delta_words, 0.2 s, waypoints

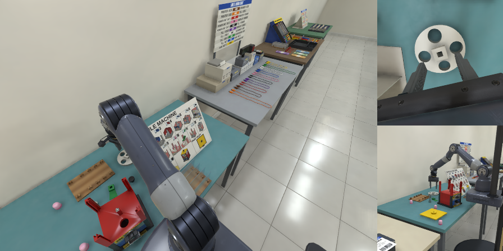R -374 721 538, 0 100 0, -93 0 36, 56. Base. Camera 1560, 0 70 72, 100 0 0

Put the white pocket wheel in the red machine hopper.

R down 18 away 1 B500500500
